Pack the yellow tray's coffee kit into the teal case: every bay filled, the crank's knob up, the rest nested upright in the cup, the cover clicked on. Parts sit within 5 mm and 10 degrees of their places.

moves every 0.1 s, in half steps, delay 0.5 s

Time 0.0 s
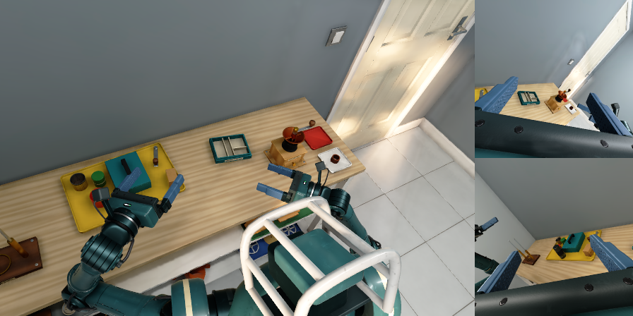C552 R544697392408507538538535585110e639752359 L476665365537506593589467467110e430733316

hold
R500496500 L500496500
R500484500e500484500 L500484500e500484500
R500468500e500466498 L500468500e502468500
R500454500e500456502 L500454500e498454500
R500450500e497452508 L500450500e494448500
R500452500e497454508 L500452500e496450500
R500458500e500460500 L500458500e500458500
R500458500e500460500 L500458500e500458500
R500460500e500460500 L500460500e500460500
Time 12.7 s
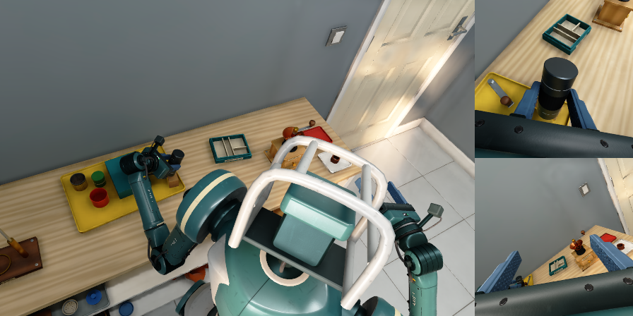C552 R614673376476507597591535520110e645728280 L476747437550567555566512426043e479748347

L528502524500530520500
L528502524502530522500
L526502524502532522500
L524502522502532522500
L524502522502530522500
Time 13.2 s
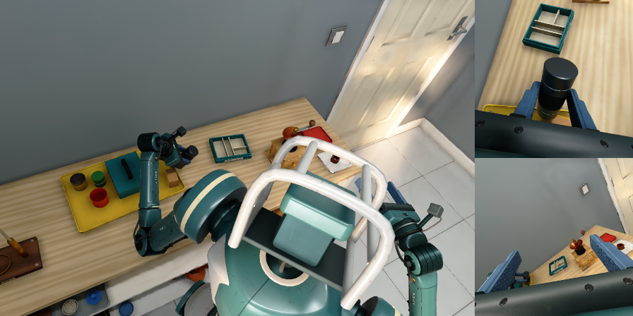C552 R614673376476507597591535520110e645728280 L486748445549578539538521410043e467742356

L524502522502530522500
L522502522504530520500e492480544
L520502520504530520500
L522502520504530522500
L520502522504530522500
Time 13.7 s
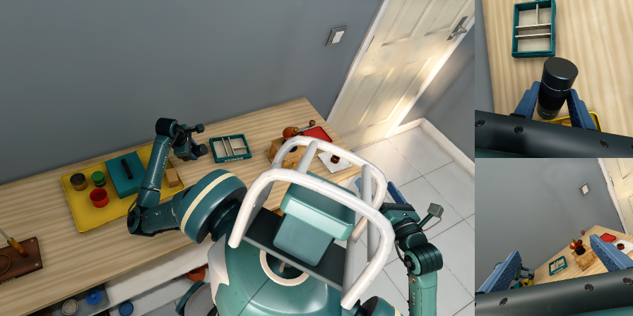C552 R614673376476508597591535520110e645728280 L493750452540588527505527404043e459736369

L520502522504530522500
L520502520504530522500
L520502522504532522500
L518502522504532520500e505474541
L520502522506530521500
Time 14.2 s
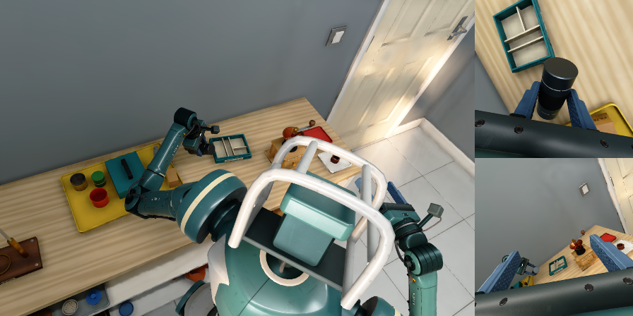C552 R614673376476508597591535520110e645728280 L500751458527594520471528408043e456729381

L520502522506530523500
L520500522504530522500
L520500522504530522500
L522500524504530522500
L522500524504530522500e527490532
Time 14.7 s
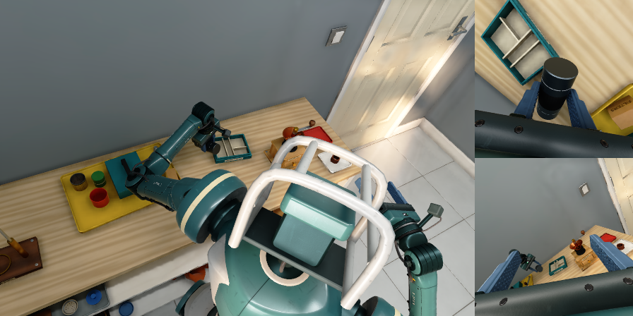C552 R614673376476508597591535520110e645728280 L505753464512598518441522423043e456721393

L522500524504532520500e530496527
L522502522504532520500e530498525
L522504522504530522500
L522510522504528522500
L517522517505522516500
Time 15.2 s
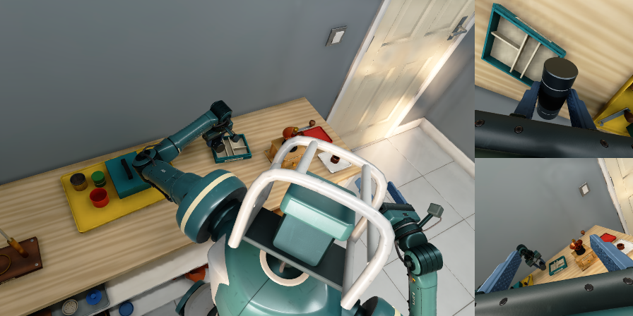C552 R614673376476508597591535520110e645728280 L511754470495597522418508444043e460714405

L511532511503516510500
L506522504
hold
hold
hold
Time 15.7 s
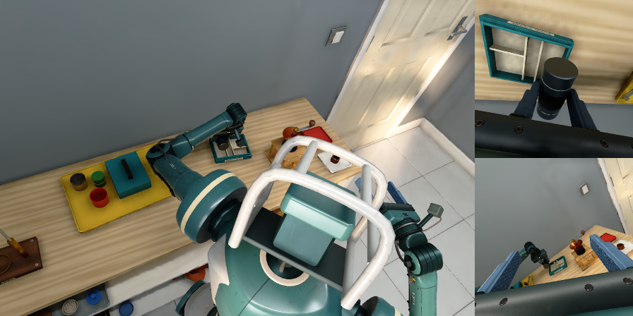C552 R614673376476508597591535520110e645728280 L516756476482594529406491468043e469713411

L500498500
L500504500
L500516498
L500522496
L500522498
L500518500
L500514498
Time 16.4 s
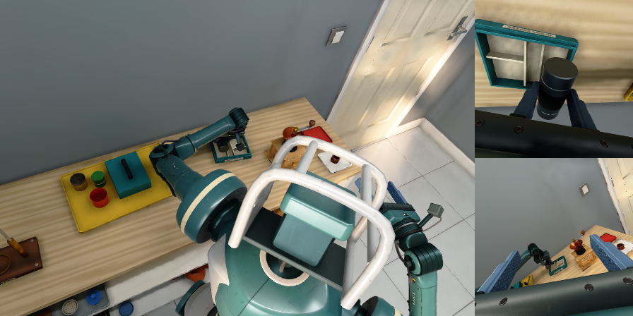C552 R614673376476508597591535520110e645728280 L517760478481593530404489473043e471715412

L500510498
L500510500
L500514500
L500516500e504512494
L500514498
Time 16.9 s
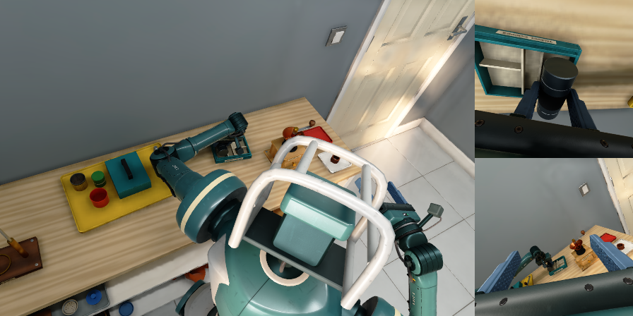C552 R614673376476508597591535520110e645728280 L517766477480593530404489473043e471716411

L500508498
L500504500502502500510
L500502500500500500508
L500500500500500502500
hold
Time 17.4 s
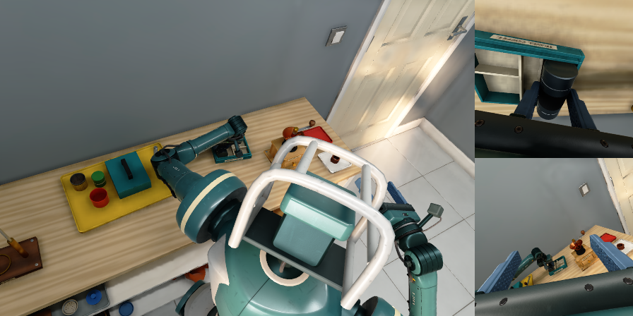C552 R614673376476508597591535520110e645728280 L517771477480593530404489473043e472718410

L500500500500500500500
hold
hold
hold
L498472498500498500500
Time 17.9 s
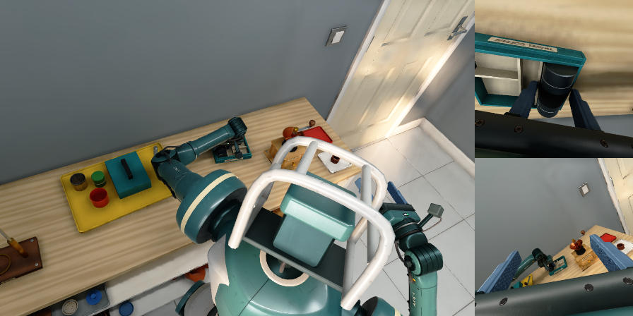C552 R614673375476507597591535520110e645728280 L517772477480593531404488473051e472719410

L494446496500494498500
L485448485499484492500
L472470474497472488500
L466488469495466486500e468496479
L466498469495466486531e470500477
L466500469495466488500e470498477
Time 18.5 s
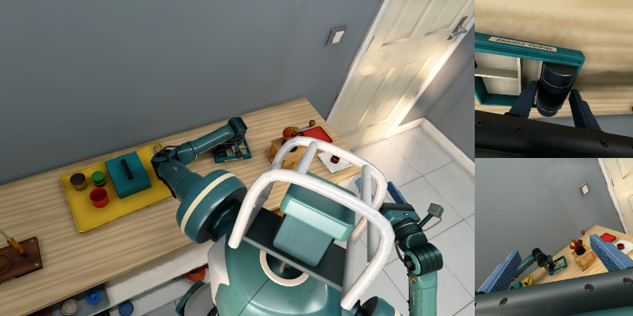C552 R614673376476508597591535520110e645728280 L517769477480593531405488472051e472718410

L466500471495466488500e468498475
L466500469497466486500e468500471
L468500469497466486500
L468500469495466488500
L468502469495468488500
